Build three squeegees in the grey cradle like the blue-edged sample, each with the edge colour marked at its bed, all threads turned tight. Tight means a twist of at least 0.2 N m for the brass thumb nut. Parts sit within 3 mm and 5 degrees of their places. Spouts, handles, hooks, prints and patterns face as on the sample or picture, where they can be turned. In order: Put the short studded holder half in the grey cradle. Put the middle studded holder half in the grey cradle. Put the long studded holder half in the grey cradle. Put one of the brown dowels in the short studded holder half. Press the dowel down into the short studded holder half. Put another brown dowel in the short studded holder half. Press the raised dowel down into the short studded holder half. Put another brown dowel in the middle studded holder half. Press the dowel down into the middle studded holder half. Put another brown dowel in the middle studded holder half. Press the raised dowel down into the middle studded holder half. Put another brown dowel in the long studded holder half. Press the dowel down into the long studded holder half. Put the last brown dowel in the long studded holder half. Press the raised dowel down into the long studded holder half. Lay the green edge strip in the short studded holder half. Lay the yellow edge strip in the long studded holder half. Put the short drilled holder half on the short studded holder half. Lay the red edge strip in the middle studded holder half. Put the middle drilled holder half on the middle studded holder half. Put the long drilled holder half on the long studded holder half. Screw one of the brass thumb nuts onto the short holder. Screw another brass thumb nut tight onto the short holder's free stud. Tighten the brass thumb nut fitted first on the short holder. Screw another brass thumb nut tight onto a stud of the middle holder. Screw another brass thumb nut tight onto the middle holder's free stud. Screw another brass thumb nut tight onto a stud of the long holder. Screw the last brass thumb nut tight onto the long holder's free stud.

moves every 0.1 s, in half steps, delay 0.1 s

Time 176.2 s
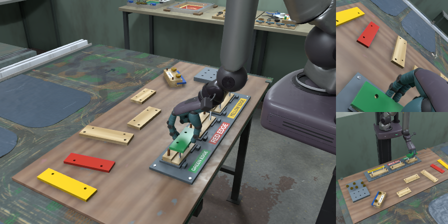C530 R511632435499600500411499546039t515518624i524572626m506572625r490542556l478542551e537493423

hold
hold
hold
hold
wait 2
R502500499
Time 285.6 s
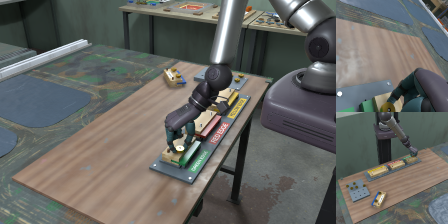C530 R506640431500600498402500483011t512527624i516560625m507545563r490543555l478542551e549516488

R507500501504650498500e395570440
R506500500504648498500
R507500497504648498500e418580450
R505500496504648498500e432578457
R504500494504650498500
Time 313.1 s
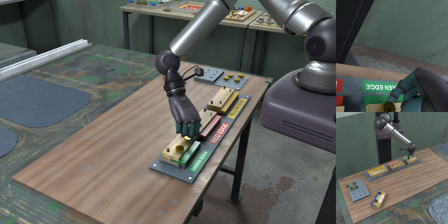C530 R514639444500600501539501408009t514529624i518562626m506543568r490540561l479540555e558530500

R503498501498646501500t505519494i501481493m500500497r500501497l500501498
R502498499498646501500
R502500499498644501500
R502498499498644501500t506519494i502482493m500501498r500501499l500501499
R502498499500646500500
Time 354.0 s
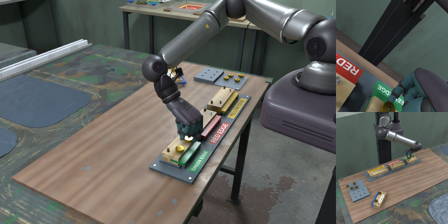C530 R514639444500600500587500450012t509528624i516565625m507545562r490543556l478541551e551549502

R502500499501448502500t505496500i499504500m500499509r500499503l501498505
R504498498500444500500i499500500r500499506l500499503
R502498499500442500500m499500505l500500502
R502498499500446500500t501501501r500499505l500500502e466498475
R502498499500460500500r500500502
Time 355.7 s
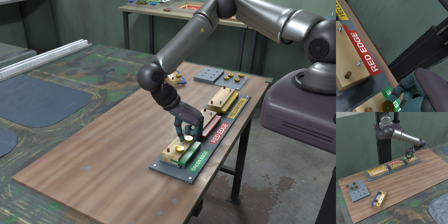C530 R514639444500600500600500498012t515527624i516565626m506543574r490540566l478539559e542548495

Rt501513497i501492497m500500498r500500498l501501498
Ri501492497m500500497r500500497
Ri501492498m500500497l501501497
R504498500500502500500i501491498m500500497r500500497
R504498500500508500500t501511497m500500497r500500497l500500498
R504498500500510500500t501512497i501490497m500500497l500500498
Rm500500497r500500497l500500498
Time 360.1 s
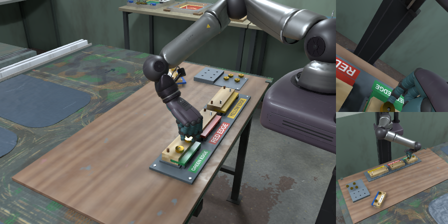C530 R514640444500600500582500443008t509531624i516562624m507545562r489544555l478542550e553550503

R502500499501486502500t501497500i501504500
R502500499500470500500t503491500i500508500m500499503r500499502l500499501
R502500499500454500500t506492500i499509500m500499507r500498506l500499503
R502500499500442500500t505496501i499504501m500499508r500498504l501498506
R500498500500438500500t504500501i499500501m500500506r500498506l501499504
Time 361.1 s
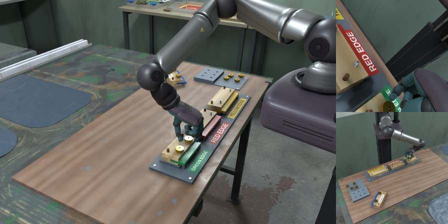C530 R514640444500600500600500496019t515523624i515571626m507543573r490540565l478540557e542548495

hold
hold
Rt501505500i500494500l500500501
hold
Rt500505500i500493500
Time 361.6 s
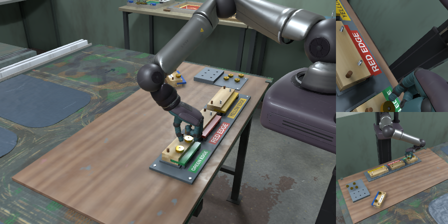C530 R514639444500600500600500500015t515526624i515568626m507543574r490540566l479539559e541547495

Rt500504500i500493500
Rt500503499i500495498
Rt501510497i502489496m500500498r500500498l501500499
R502500499t501517495i503483494m500500497r500500497l501500497
Rt501519494i503482494
Rm500500497r500500497l501500497
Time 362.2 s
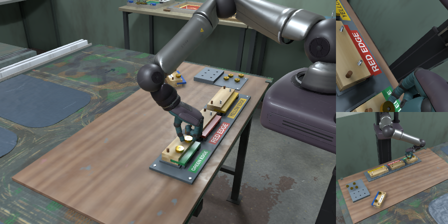C530 R514640444500600500600500500010t516528624i516563625m507543573r490540565l479539558e541547495

R502498499500506500500i503482494m500500497r500500497
R502498499500510500500m500500497l500500498e507506506
R503498501500510500500m500500497r500500497l500500498e507508506
hold
Rt501515496i502485495m500500497r500501497l500501498
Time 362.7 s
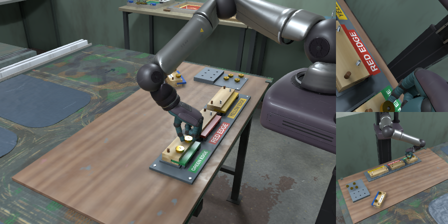C530 R514640444500600500600500496009t516529624i516563625m507544568r490540561l479540554e542548495

Rt501512497i501487496m500500497r500501497l500501498
Rm500500497
Rm500501498r500501498l500501499
Rt502521493i503480493r500502499
Rt504531488i506470487
R504498498501510502500t504531487i506470486
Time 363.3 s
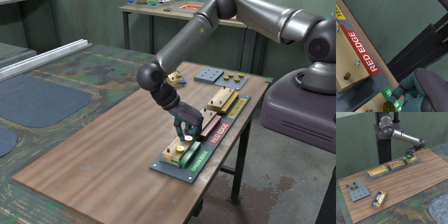C530 R514640444500600500600500495010t515529624i515563625m507544564r490542556l478541551e542548496

R504498498501530502500t504532487i506469486
R502498499500542500500m500501499
R502498499500546500500
R502498499500542500500
R502498499500540500500
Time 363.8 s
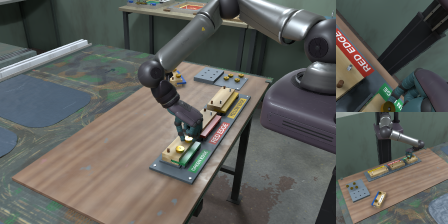C530 R514640444500600500597500474009t512530624i516562625m507545563r490543556l478541551e545549498

R502500499500538500500t509536484i506466483
R502498499500538500500t511539481i507463480
R500498500500538500500t513543477i508460476
R501498497500538500500e532508519
R499498498499532503500
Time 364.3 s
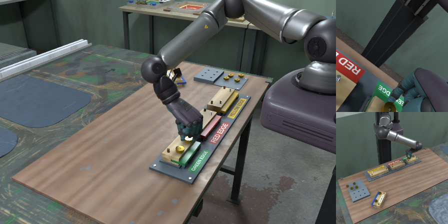C530 R514640444501600500587500450008t508531623i517561625m507545563r490543556l478541551e550549501

Rt517542478r499501499
hold
hold
R499500498500502500500t519542477i507461477
hold
Rt520542477
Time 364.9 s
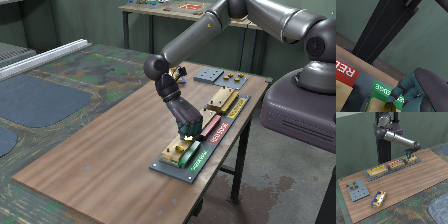C530 R514639444500600500581500441007t506531623i517561625m507545563r489543556l478541551e554550503

hold
Rt521542476
hold
Rt522542476
hold
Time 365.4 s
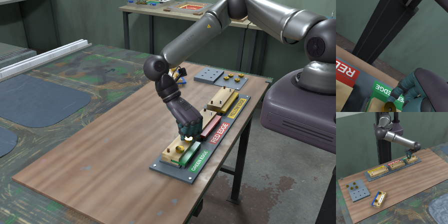C530 R514640444501600500581499441007t507531623i517561625m507545563r489543556l478541551e554550503

R501498497
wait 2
Rt512524492i502478491
R501496497t499500500i500499500
Rt500498500i500502500
R499492498t501497500i501504500
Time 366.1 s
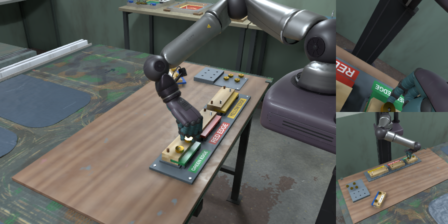C530 R514640444500600500581500441010t507529624i517563625m507545563r489543556l478541551e554550503

R498482496t503492500i500508500m500499503r500499502l500500502
R499470492500496500500t505493501i498509500m500499506r500500504l500499504
R493466483500472500500t505496501i498505500r500499504l500499503
R489468474500444500500i498500500m499500506r501497504l501498505
R485478469501420502500t502501500m499500505r501497504l501500503
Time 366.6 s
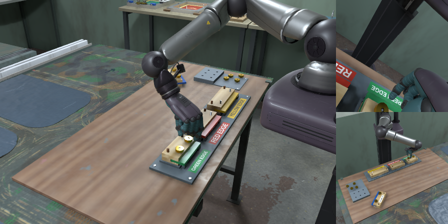C530 R513635442500600500584500446021t513522624i516572625m507544568r490542560l478540555e553548502

R484486468500406500500m500499505r500499504l501500502
R484492468500398500500t501501500m500500502r500501503l500500502
R482498468500396500500m500500502r500500502e420498434
R483502470502396499500r500500502e426500433
R486508471502400499500
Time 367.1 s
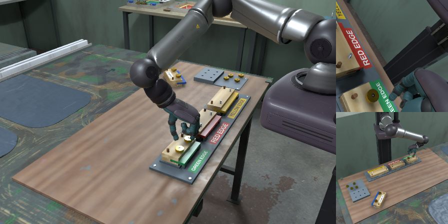C530 R510633436500600499600500509019t514523624i515571626m506544573r490540565l478540559e537546491

R488518472502422499500
R490526476500448500500
R493530483
R496528491501488502500
R500520496
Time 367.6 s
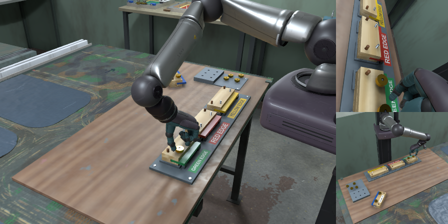C530 R507638431501600500586500551019t515523624i515571626m506544574r490540566l478540559e527547481

R501510497
hold
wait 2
Rt501505500i500494500
hold
Ri500494500
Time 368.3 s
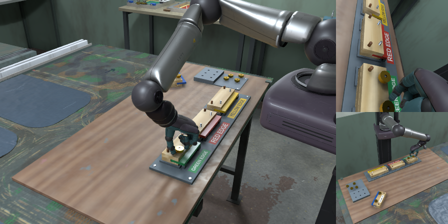C530 R507640431500600500586500552018t515524624i515570626m506544574r490540566l478540559e526548479

Rt500504500i500494500
Rt500499500i501494500
Rt500506499i501493498m500500499r500500499
Rt501513496i502487495m500500497r500500497l501500498
Rt502520494i503482493
R502498499500508500500m500500497r500500497l501501497
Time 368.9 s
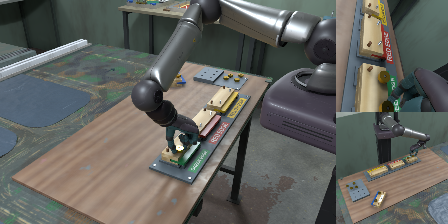C530 R507640431500600500586500552011t515528624i515563626m506544573r490540565l478540559e526548479

R503498501500520500500i503482494m500500497r500500497
R503498501500526500500m500500497r500500497l500500498
Rm500500497r500500497l500500498
hold
Rm500500497r500501497l500501498
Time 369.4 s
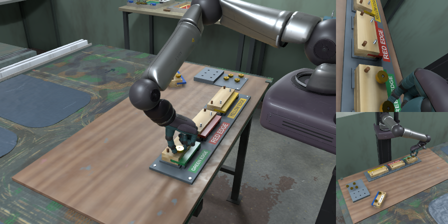C530 R507640431500600500591500542009t514529624i516563625m506544568r490540560l479540555e527549480

hold
Rm500500497l500501498
Rt504523492i503478491r499501499
Rt506536484i506466483
R502498499500504500500t507542479i508460477m500501499r500501499
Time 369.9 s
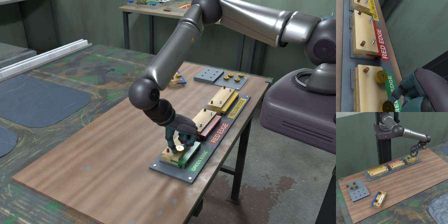C530 R507640431500600500591500541009t514529624i515562625m506544564r490541557l478542552e527549481

R502498499500520500500t507543478i509459476r500501499l500500499
R503498501498538501500
R503498501498546501500m500500499r500501499e519516525
R503498501498546501500t509542478
R502498499500542500500
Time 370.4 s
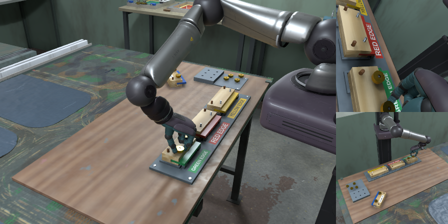C530 R507640431500600500597500523008t511531624i516562625m507545563r490543556l478542551e529550483

R502498499500540500500
R502498499500540500500
R502498499500540500500t514541478
R504498498500542500500
R504498498499542503500
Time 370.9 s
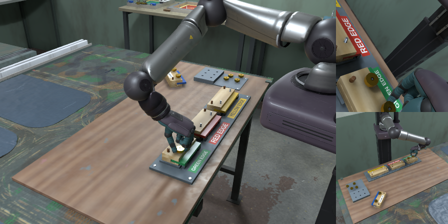C530 R507640431501600500600499496007t509531623i516562625m507545563r490543556l478542551e532552487

R502498499499540503500t516541478
R502498499498540501500
R502498499500540500500
R502498499500540500500
R502498499500534500500t517541478i508459476
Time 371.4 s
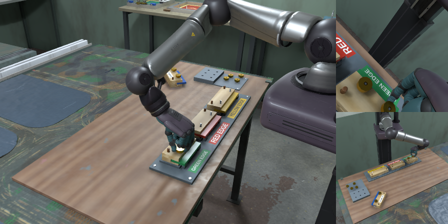C530 R507640431500600500595500468007t509532623i517562625m507545563r490543556l478542551e536552491

R502498499500526500500
R502498499498518501500t518542477
R502498499499516503500
R502498499501514502500t519542477
R502498499501514502500e513504510
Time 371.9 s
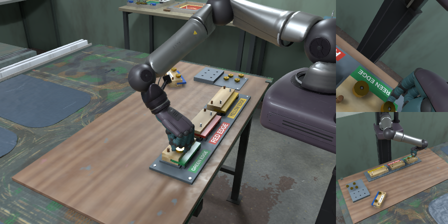C530 R507640431500600500589500454007t509531623i517562625m507545563r490543556l478542551e540552494

R502498499500510500500
Rt520542476
hold
hold
R502498499500500500500
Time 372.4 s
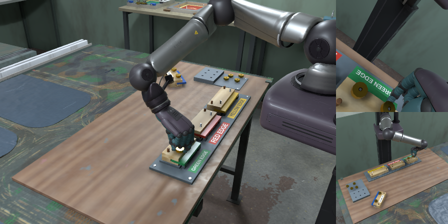C530 R507640431500600500587500450007t510531623i517562625m507545563r490543556l478542551e541553495

Rt519542476i508460477
hold
hold
hold
Rt518542478i508461478
Rt510521493i503480493
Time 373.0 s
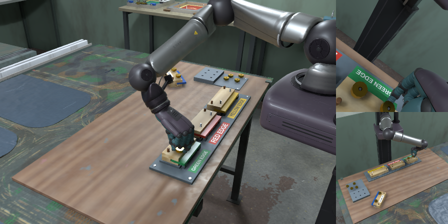C530 R507640431500600500587500451008t512531623i516562625m507545563r490543556l478542551e540553495

R503496501t500499500i500501500
Rt500498500i500503500
R503492503t500497500i499505500
R507478506t502493500i499507500m500499503r500499502l500499502
R513464516t504493500i499506500m500499506r500499504l500499503
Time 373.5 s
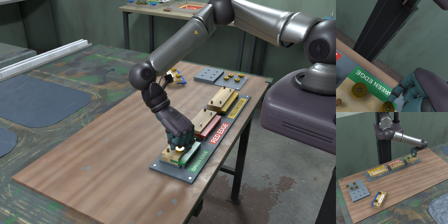C530 R507639431500600500587500450014t511527624i517566625m507545563r490543556l478542551e541553495

R528456547500492500500t503496500i499503500m500500507r500497505l501497504
R546460583500482500500t502500500i499500500m500500506r500499506l501499505
R561472609500462500500m500500505
R570486625500440500500m500500502r500500504l500500503
R572494630500418500500m500500502e558468525
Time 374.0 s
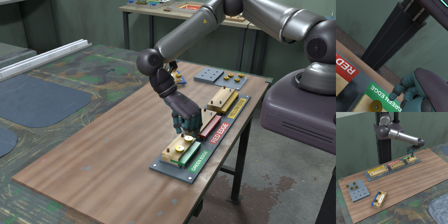C530 R513632444500600500592500461019t514523624i515571626m507544572r490541563l478540557e549547500

R573498632502400499500m500500502r500500502l500500502e557466522
R573498632502390499500e563462521
R574498634502386499500
R574498634502384499500
R574498634502384499500
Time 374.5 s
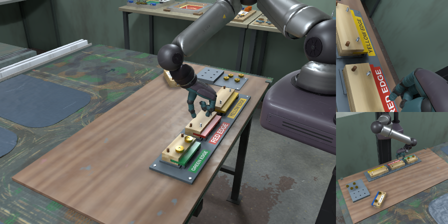C530 R527632471499600499596501529019t514523624i515571626m507544574r490541566l478539559e562539505

R574498634504382498500
R575498633504382498500e637430501
R573498632502382499500e656428489
R573498632502382499500e671428474
R573498632502382499500e679428455
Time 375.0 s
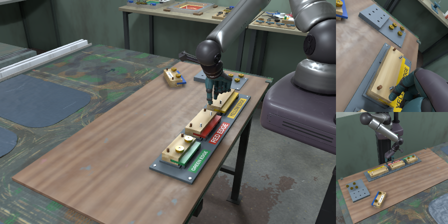C530 R541632498499600499546501589019t514523624i515571626m507544574r490541566l478539559e586526507

R574498630503382501500
R574498630503382501500
R576498629503382501500
R576498631504382500500
R578498630504380500500
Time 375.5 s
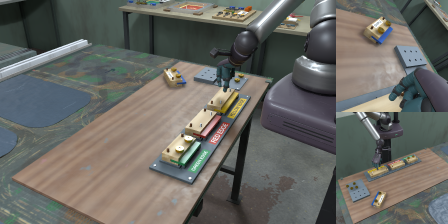C530 R554632525499600499469501595019t514523624i515571626m507544574r490541566l478539559e619513496

R579498632503380501500
R579496632502382499500e517526510
R579498632502384499500e506554534
R578498630500388500500
R578500630500402500500
